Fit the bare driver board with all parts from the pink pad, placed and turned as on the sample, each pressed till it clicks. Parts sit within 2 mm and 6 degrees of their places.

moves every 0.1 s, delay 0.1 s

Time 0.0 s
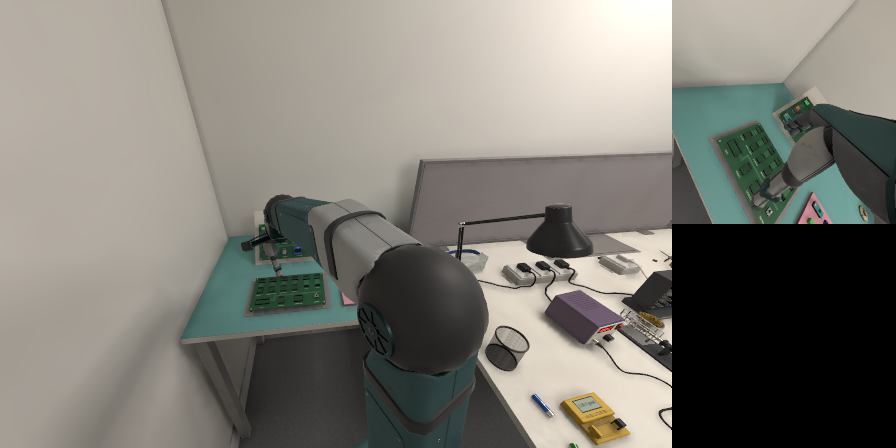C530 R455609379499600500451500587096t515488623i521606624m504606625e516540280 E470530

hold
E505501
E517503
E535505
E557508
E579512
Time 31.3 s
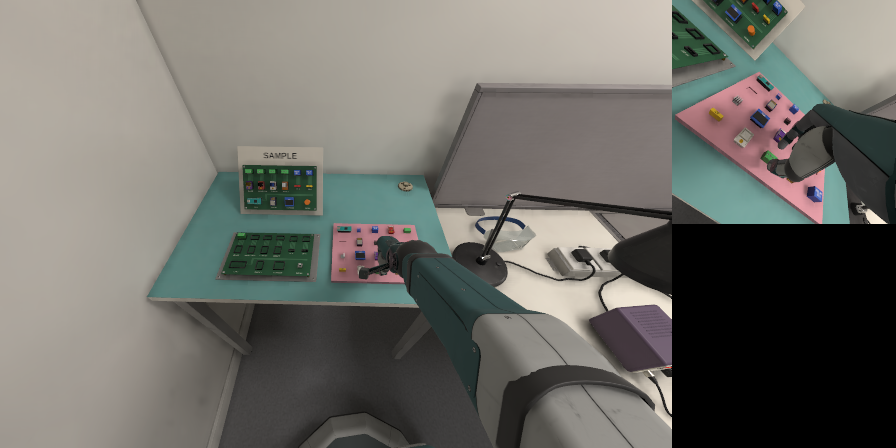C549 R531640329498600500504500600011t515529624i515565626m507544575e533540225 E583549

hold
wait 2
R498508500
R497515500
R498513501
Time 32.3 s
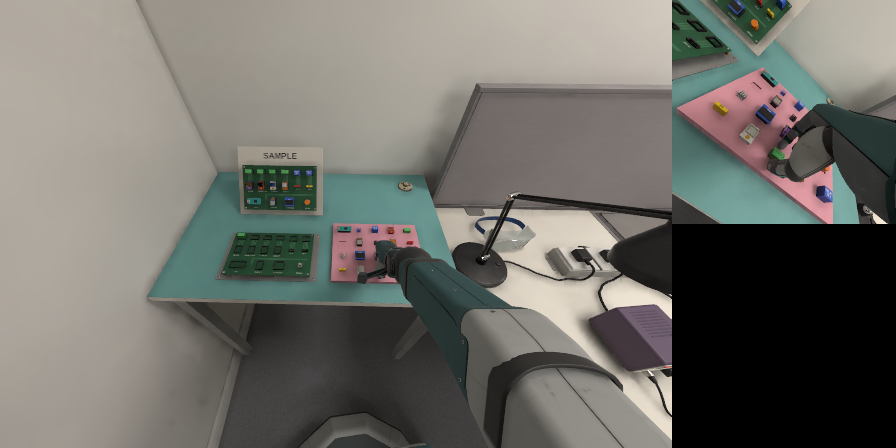C549 R530644329498600500504500600011t515529624i515565626m507544575e533541227 E583549

hold
Rt500505500i501495500
Ri500497500
Rt500505500i500496500
Rt500505500i500495500
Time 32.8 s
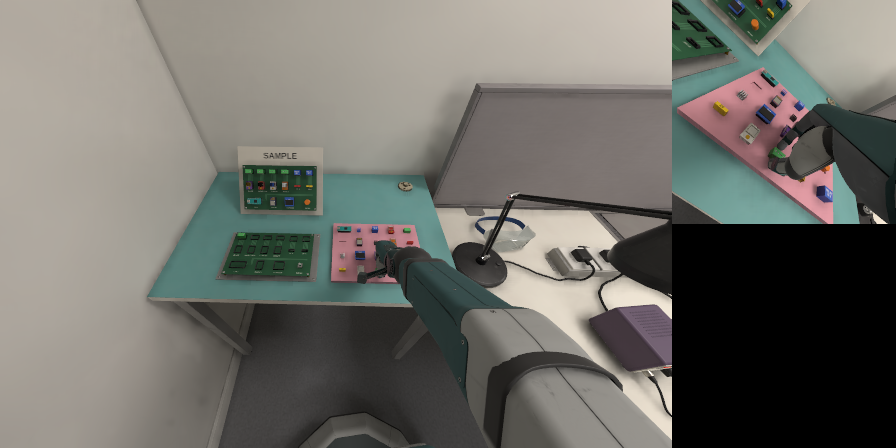C549 R530644329498600500504500600007t515532625i515562625m507544575e533541227 E583549

Rt500506499
Rt500506499i501495500
Rt500502499i500498499
Rt501505498i501495498m500499498
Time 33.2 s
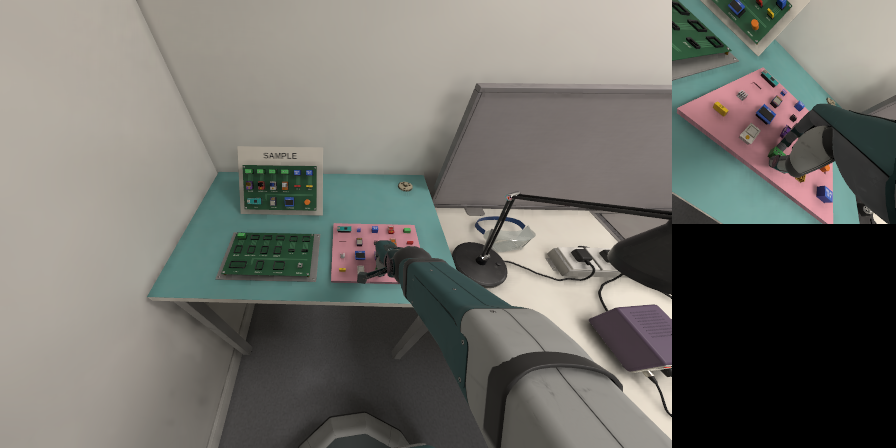C549 R530644329498600500504500600002t515534625i516558626m507544575e533541227 E583549

R500501500t500508498i501493498m500500497
R500499500m500500497
R500495500i501494498m500500497
R500487500t501507498m500500497
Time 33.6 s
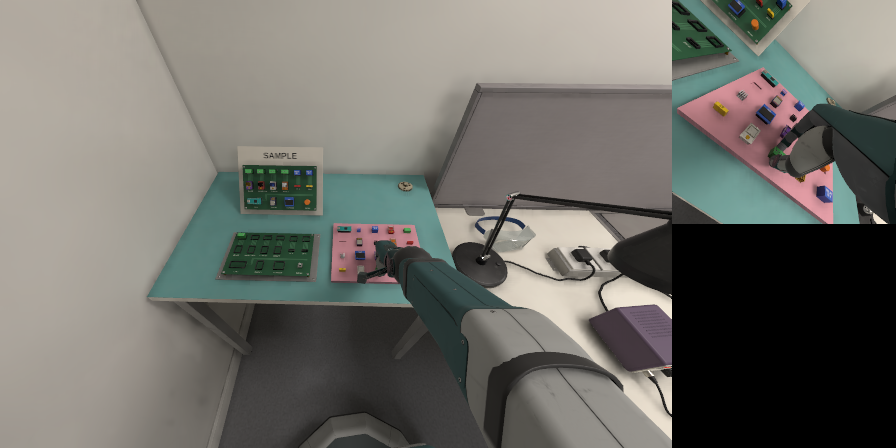C549 R530644329498600500504500600001t515535625i516558626m507544572e533541227 E583549

R499479502
R491477513500500501500m500500497
R483480526501500503500
R475488538501500503500m500500497
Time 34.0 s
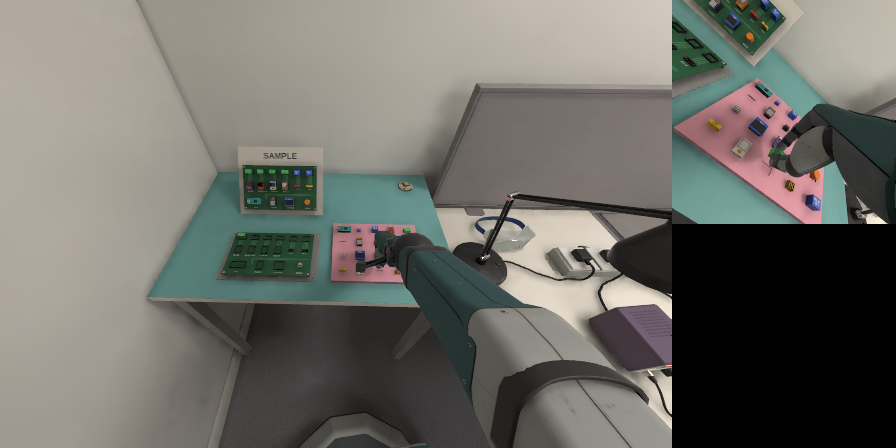C549 R528636333497600500504500600001t515535624i516558625m507544568e533540226 E583549

R471495543501500503500
R469500546501500504500m500500497
R469500546502500504500
R469500546502500504500
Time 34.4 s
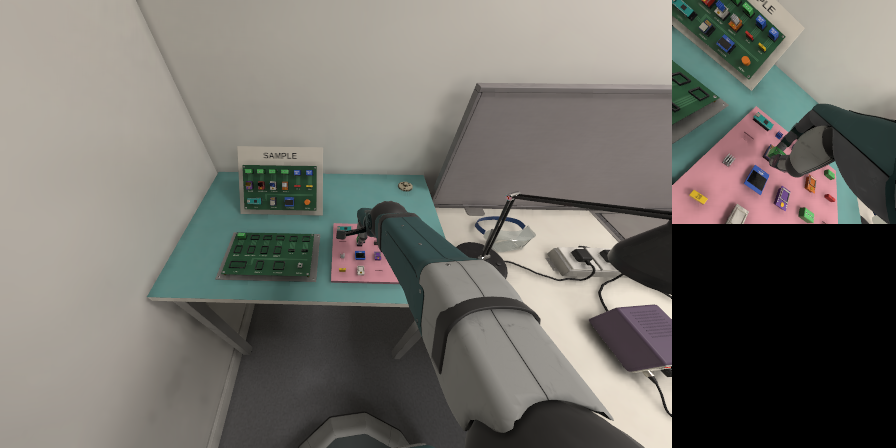C549 R516634351492600501504499600001t515535624i516558625m507544565e530548237 E583549

R471500544502500503500
R479501531
R488500515
R496499505
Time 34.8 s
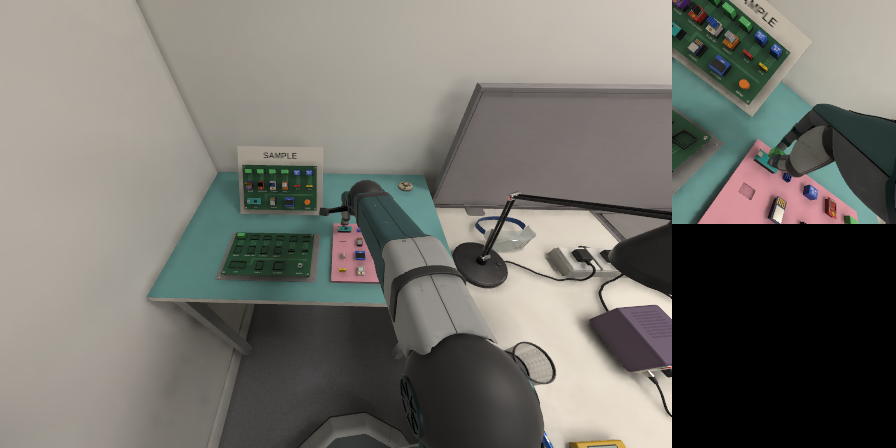C549 R507634366488599502503498600001t515535624i516558625m507544564e526560250 E583549

R499500501501500500500
hold
hold
hold
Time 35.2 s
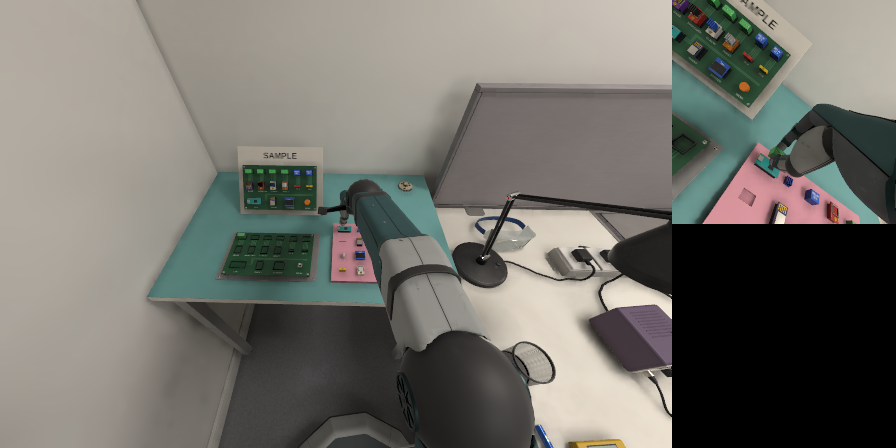C549 R506634367488599503503497600001t515535624i516558625m507544564e525561251 E583549

hold
R500499500
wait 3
B497500500
B489500500
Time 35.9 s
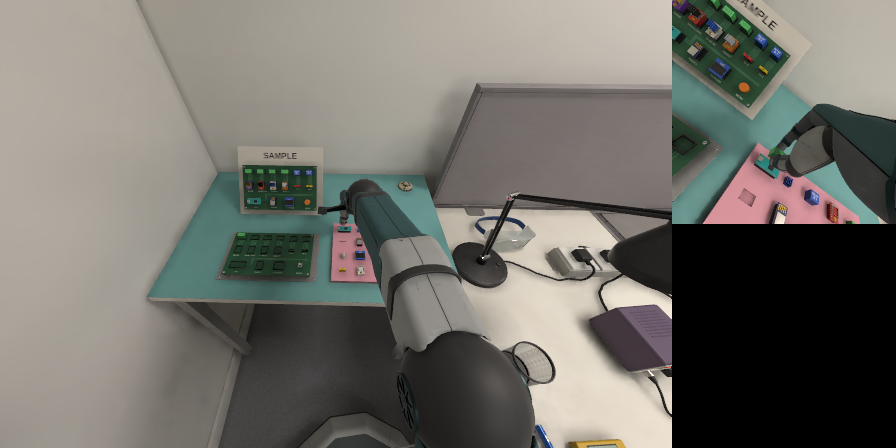C549 R506634367488599503503497600001t515535624i516558625m507544564e525561251 E583549

B477500500
B464500500
B453500500
B444500500
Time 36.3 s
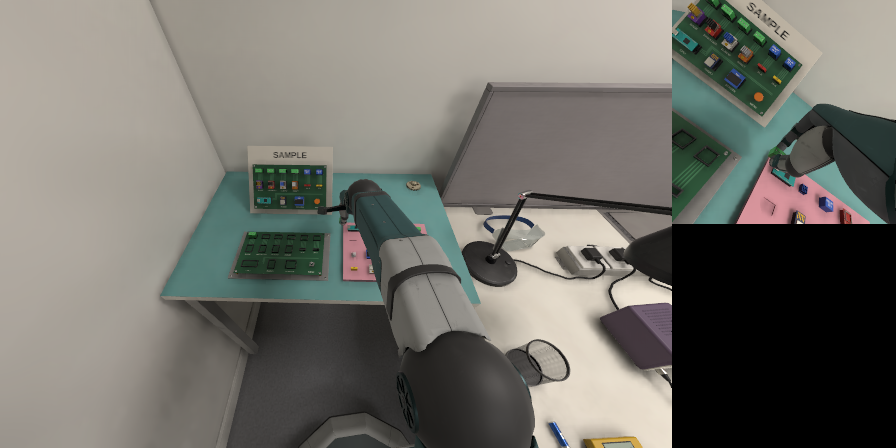C549 R506634367488599503503497600001t515535624i516558625m507544564e527561251 E583549

R500500500 B438500501
B435500501
B434500501
B435500500
